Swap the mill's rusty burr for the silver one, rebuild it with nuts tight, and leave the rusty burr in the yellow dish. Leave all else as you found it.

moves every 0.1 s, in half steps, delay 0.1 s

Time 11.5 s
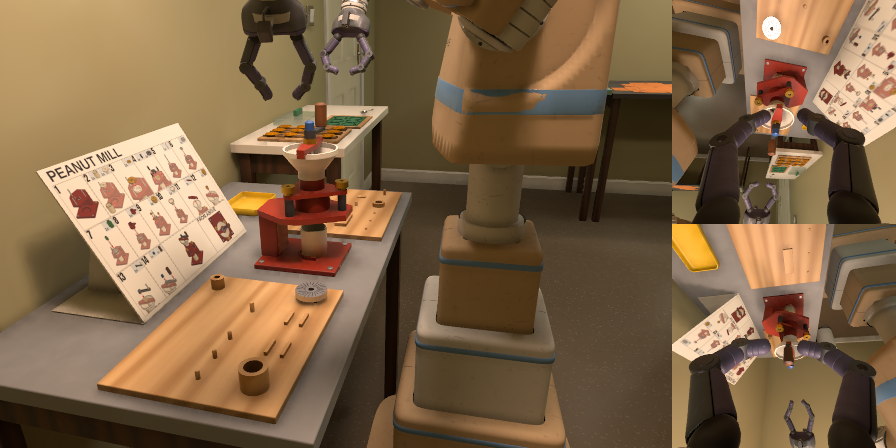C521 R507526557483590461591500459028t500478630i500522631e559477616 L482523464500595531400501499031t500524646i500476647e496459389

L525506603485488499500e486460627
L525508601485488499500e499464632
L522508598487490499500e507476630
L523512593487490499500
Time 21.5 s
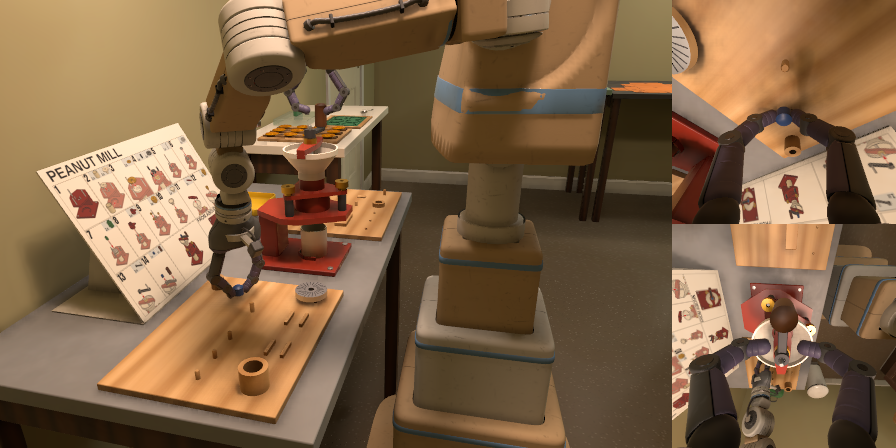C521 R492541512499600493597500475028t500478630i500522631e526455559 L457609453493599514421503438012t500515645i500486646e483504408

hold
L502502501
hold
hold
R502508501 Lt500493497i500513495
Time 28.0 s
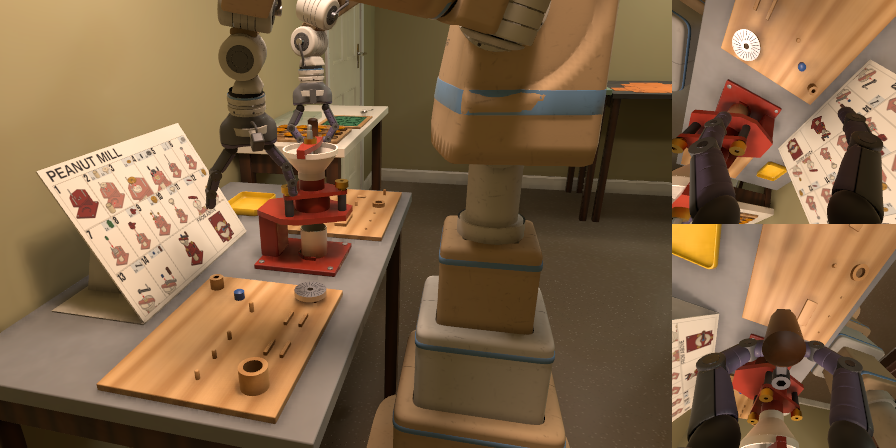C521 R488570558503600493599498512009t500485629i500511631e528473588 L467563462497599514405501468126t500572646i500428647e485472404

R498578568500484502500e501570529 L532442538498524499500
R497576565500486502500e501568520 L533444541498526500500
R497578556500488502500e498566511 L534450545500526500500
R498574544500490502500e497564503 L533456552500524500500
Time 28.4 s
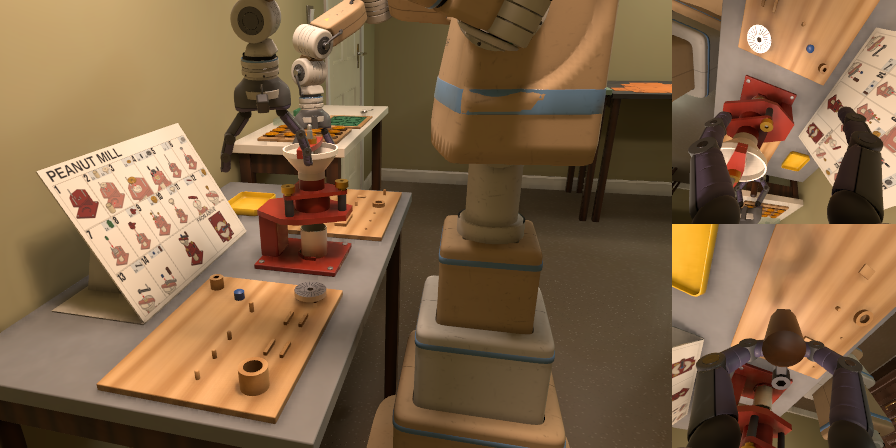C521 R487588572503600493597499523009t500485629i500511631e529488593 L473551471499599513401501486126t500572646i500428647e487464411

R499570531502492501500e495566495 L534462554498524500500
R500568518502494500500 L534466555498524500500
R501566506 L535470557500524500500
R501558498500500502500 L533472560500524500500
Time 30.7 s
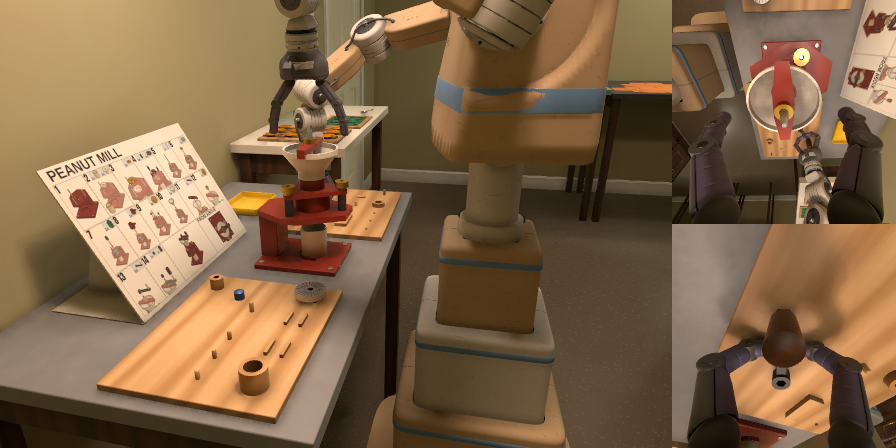C521 R487614577503600494596499527009t500486629i500511630e527507587 L489545499503599510403500524126t500572646i500428647e494459439

Rt500501500i500498500 L502518501
Rt500498500i500501500 L504530501
Rt500496500i500504500 L504536501
Rt500492500i500510500 L502534501
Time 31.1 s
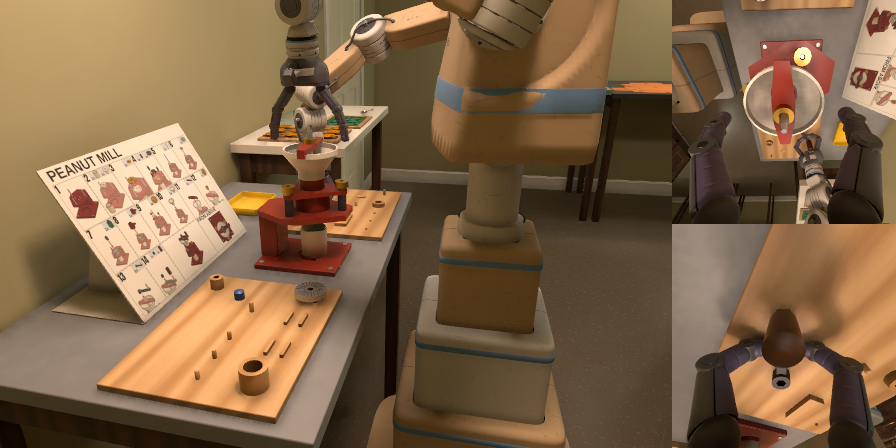C521 R487614577503600494596499527011t500484629i500511630e527507587 L489550499503599510403501524126t500572646i500428647e493463441

Rt500490501i500513500 L502524501
R504490499t500490502i500513501 L504512499
R504478499t500492502i500510501
R502462500t500498501i500503501
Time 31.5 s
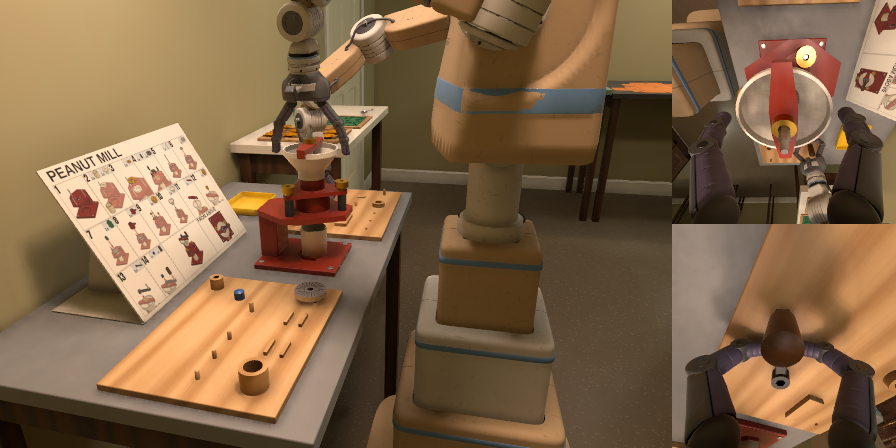C521 R487613577503600494596499527033t500474630i500523630e527506588 L489555500503599510403501524126t500572646i500428647e492466441

R500452500t500504500i500498500 L501496496
R500460502
R502470500i500497500
Rt500502500
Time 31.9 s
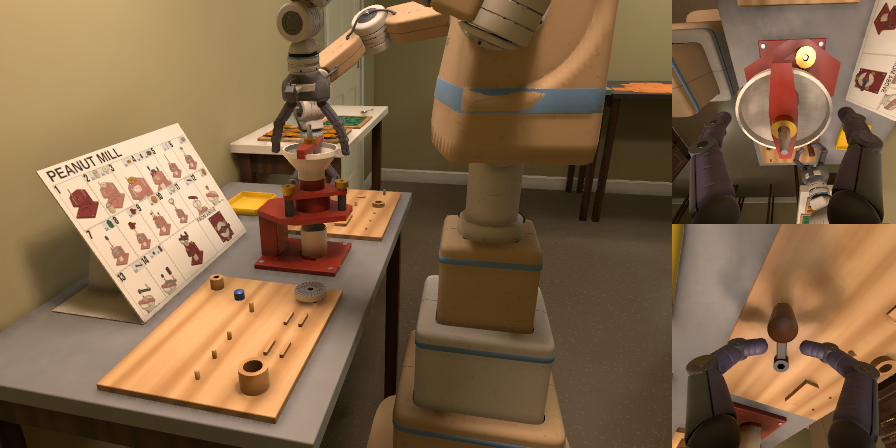C521 R487605577503600494596499527030t500477630i500523630e528501591 L489555500503599510403500524126t500572646i500428647e492465441

R501492498
hold
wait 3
R503496495
hold
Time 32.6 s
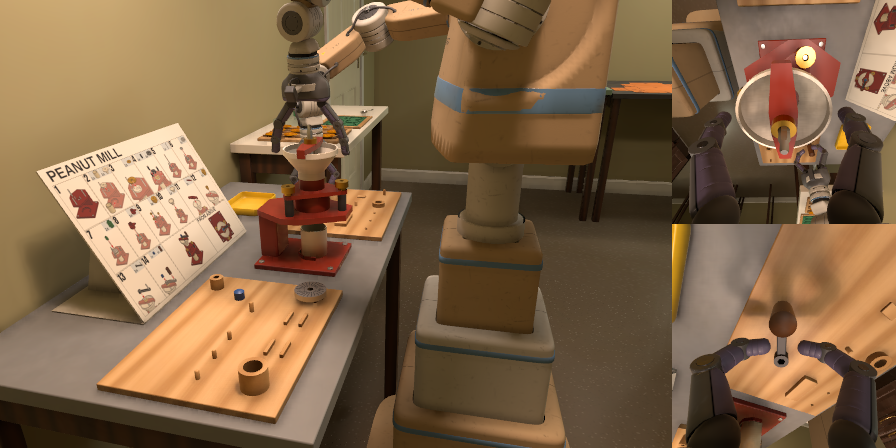C521 R487604577503600494596499527028t500477630i500522631e528500591 L489555500503599510403500524126t500572646i500428647e492465441

R501496496
hold
hold
hold
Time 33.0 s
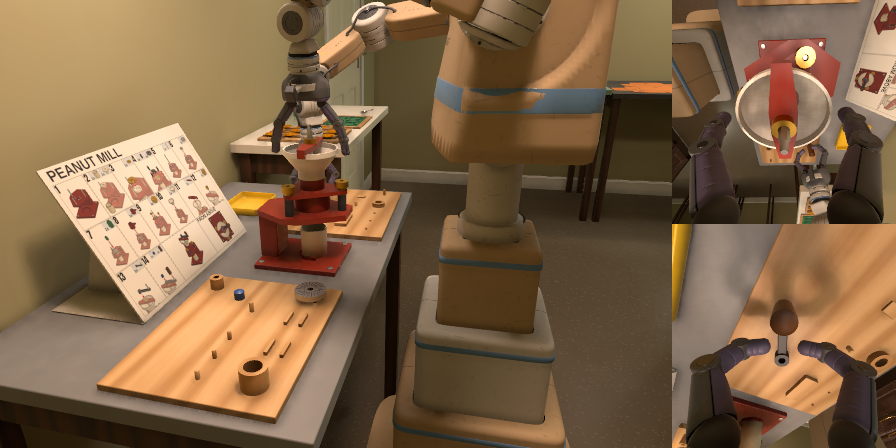C521 R487604577503600494596499527028t500477630i500522631e528500591 L489555500503599510403500524126t500571646i500429647e492465441

Lt500494500i500505500
hold
Li500505500
Lt500497500i500505500
Lt500498500i500505500
Lt500497500i500505500
Lt500497500i500504500
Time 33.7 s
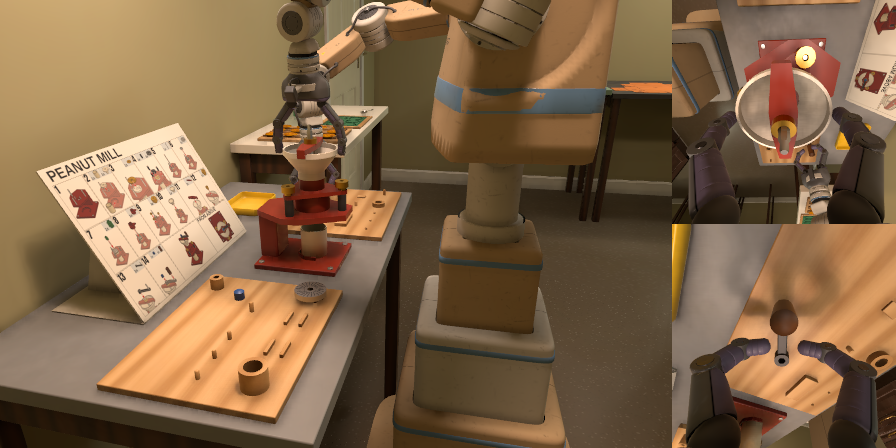C521 R487604577503600494596499527028t500477630i500522631e528500591 L489555500503599510403500524110t500564646i500438647e492465441

Lt500497500i500499500
Lt500497500i500499500
Lt500495501i500511501
Lt500479502i500536500
Lt500464500i500557493
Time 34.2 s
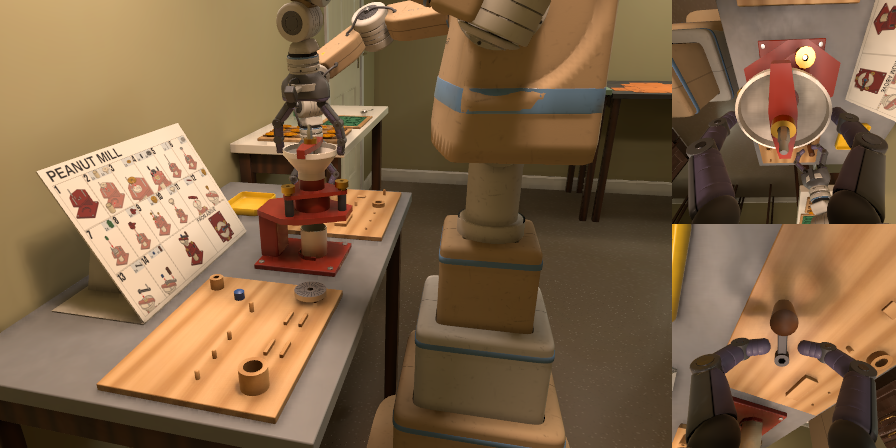C521 R487604577503600494596499527028t500477630i500522631e528500591 L489555500503599510403500524105t500561646i500440647e492465441

L501496498t500458497i500562489
L501490498t500457496i500562488
L502486500
L502478500i500562487
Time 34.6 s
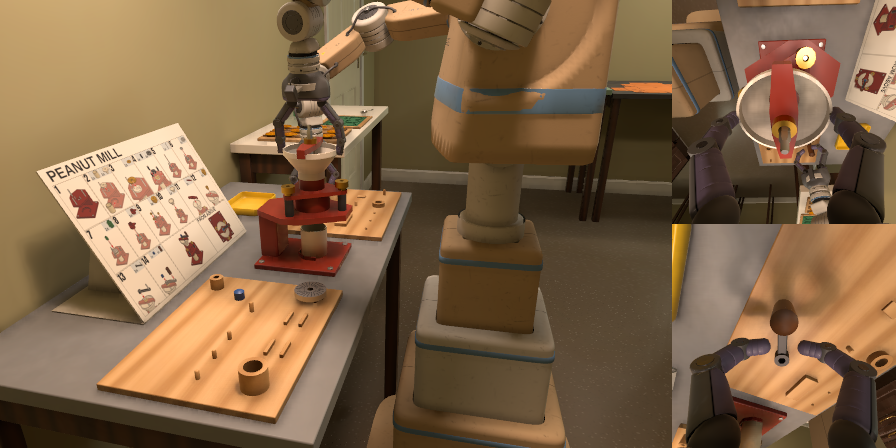C521 R486604577503600494596498527028t500477630i500522631e528500591 L489555500503599510403500524102t500560647i500441647e492465441

L502470500
L503470497
L501458498
L501444496
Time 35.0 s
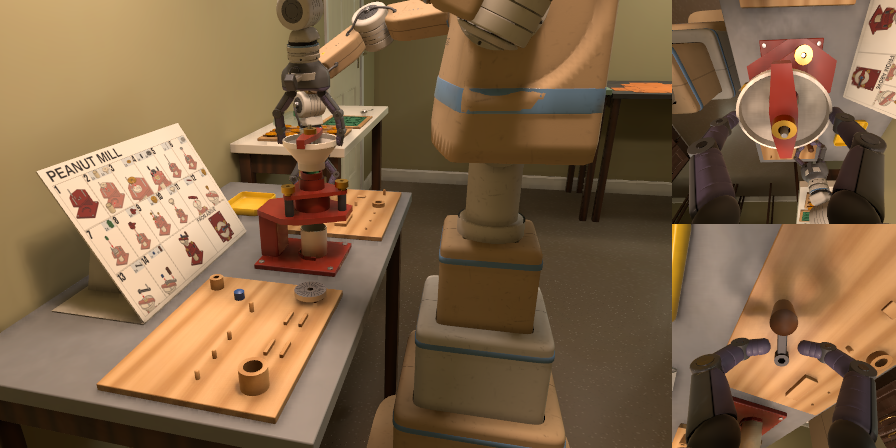C521 R487604577503600494596499527028t500477630i500522631e528500591 L489548500503599510403500524102t500560647i500441647e494461440

L503434495
L503432497
L501432498
L501432498
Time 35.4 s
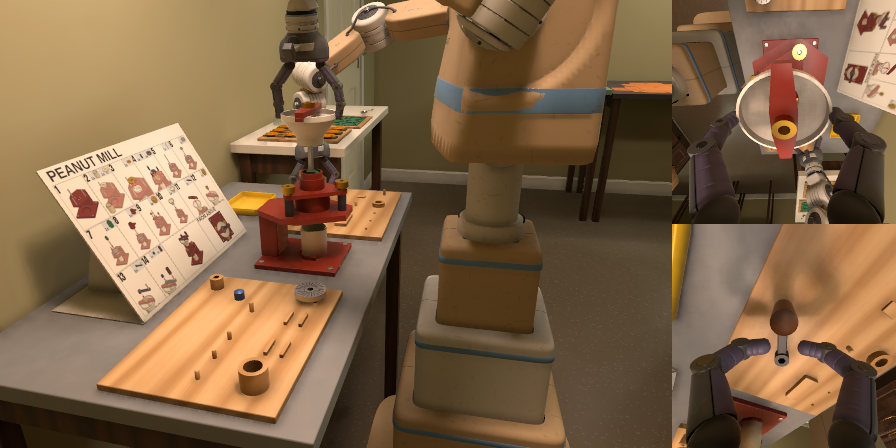C521 R487604577503600494596499527028t500477630i500522631e528500591 L489534500503599510403500524102t500560647i500441647e498454439

L501440498
L503456497
L503472497
hold
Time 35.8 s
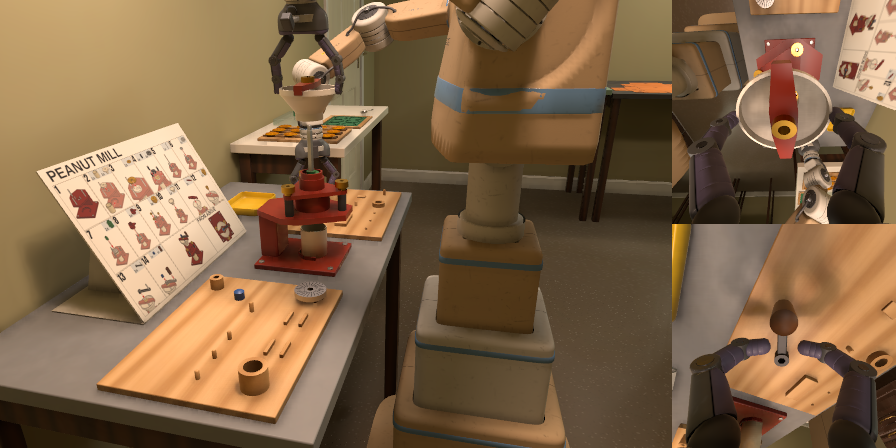C521 R487604577503600494596499527028t500477630i500522631e528500591 L489525500503599510403500524102t500560647i500441647e501449439

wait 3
L503496495
Rt500494506i500506506
Rt500481514i500522515
Rt500462517i500540517
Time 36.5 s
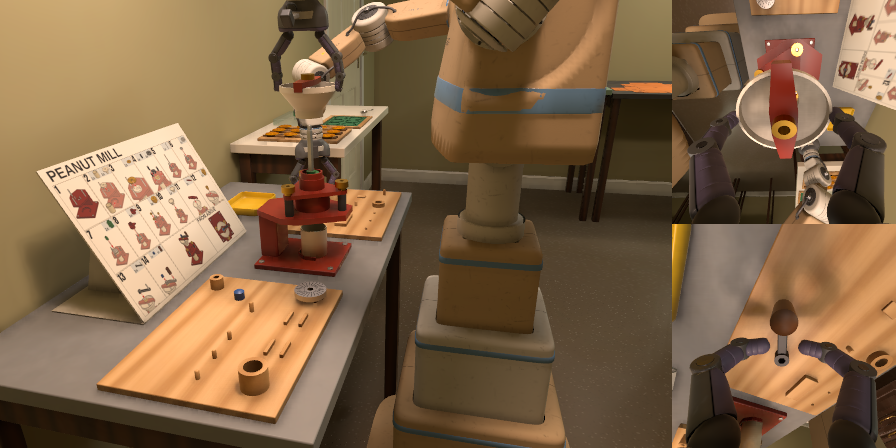C521 R487604577503600494596499527041t500471637i500529637e528500591 L489524500503599510403500524102t500560647i500441647e501448439

Rt500460511i500544510
Rt500466502i500532502
hold
hold
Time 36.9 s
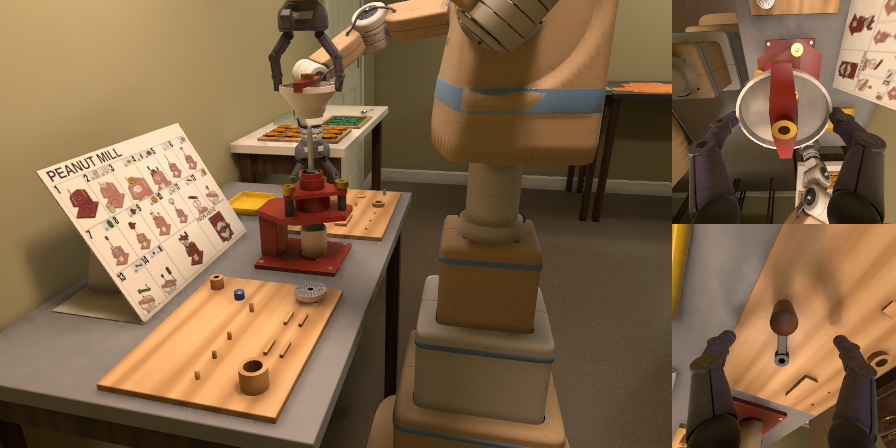C521 R487604577503600494596499527126t500428647i500572647e528500591 L489524500503599510403500524102t500560647i500441647e501448439

hold
R503484497t500505500i500494500 L501484494
R503470497t500514500i500488500 L495474489500506500500
R502448500t500512500 L485480473500516502500
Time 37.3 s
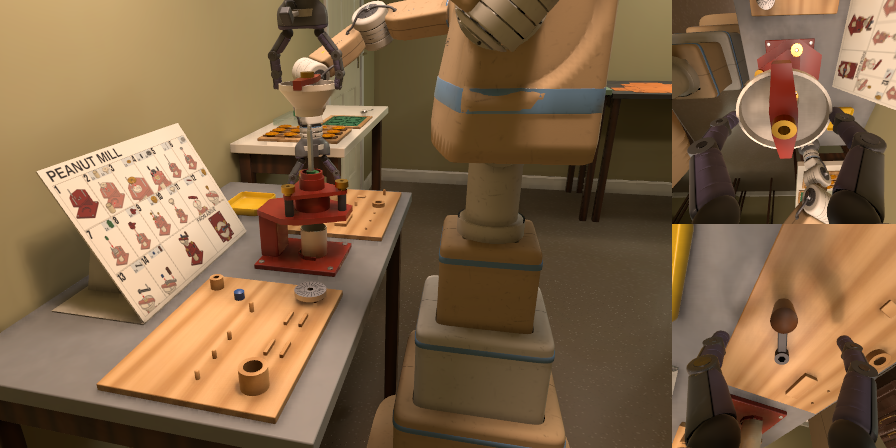C521 R487601577503600494596499527120t500431647i500567647e528498592 L488522499503599510403500526102t500560647i500441647e502447438

R504428499t500510499i500490499 L475492455500528500500
R503416495t500506500i500489500 L466504445500534500500
R501410494500502500500t500505500i500489500 L463510441500538500500
R502410491t500505500i500488500 L465514441500538500500e493500465
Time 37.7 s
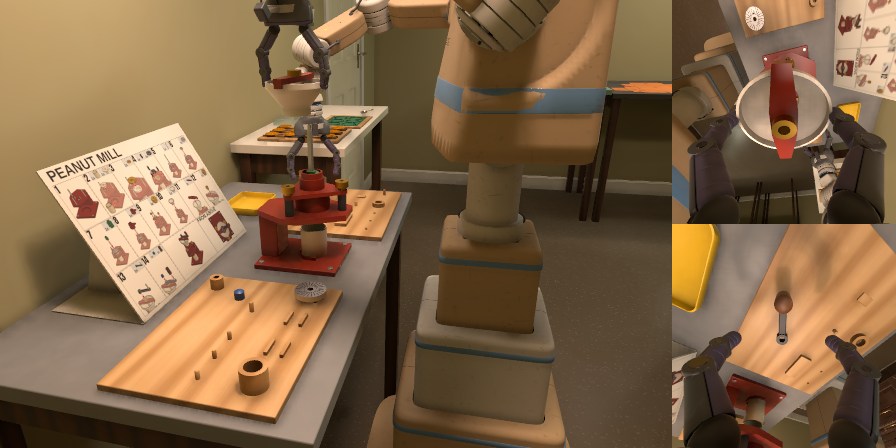C521 R486585576502600494596499526095t500443646i500554647e530488595 L481523489505599509412500548102t500560647i500441647e500446431

R504406491500504498500t500506500i500489500 L463514441500538500500e494500468
R503406489500506498500t500507500i500489500 L464516439500536500500e491504471
R500404484500508500500t500508500i500488500 L462522439500538502500e489506474
R503408477501510498500t500508500i500488500 L463530441500538502500
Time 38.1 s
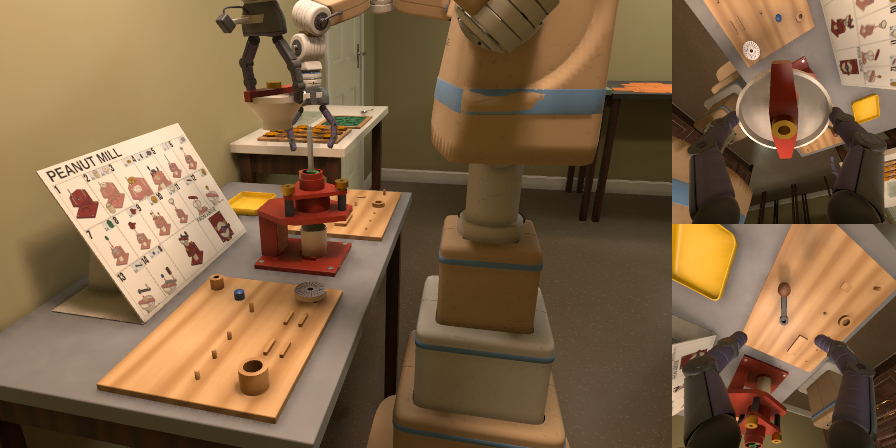C521 R486565574502600494597500522074t500450646i500541647e533476596 L473527476508599508429500571102t500560647i500441647e498447423

R501406471501512498500t500508500i500488500e502436473 L463534441500536500500
R501410463502518500500t500508500i500490500e504428464 L463540441500536500500
R502418456502522500500t500508500i500495500e503438462 L465546443500538502500
R502438456500522500500t500511500i500496500e496460466 L465554443500538502500e471542482
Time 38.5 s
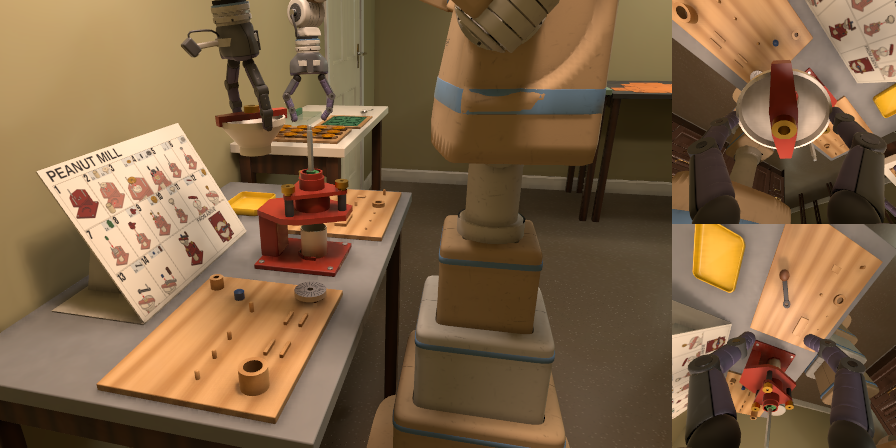C521 R486547567501600495600499510053t500460646i500530647e535462591 L465537464510599505452500588102t500560647i500441647e495450419

R501458461500518500500t500512500e495474470 L463560443500536502500e462558480
R501476469500514498500t500503499i500493498e493482473 L463568443500536500500e463568482
R502484473500514498500t500504500i500499500e492488475 L463574443500538500500e468566487
R503484462502520500500t500502500 L466578445499538502500e471566493
